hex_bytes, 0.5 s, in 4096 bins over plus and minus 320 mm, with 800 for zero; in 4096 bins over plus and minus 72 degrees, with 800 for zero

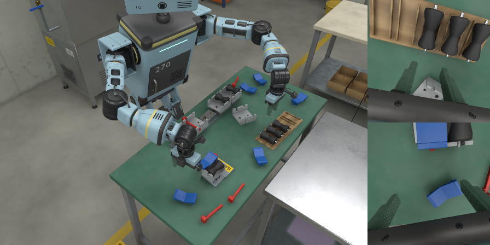R -14 1036 783, 0 100 1, 81 1 -59, 110. L 421 1045 1158, 0 100 0, -69 0 -73, 42. Base. Camera 1150, -2 69 72, 100 3 0

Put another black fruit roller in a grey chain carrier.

6A38A28917FF80260D00094E7BC8A180480680F9E2800800800
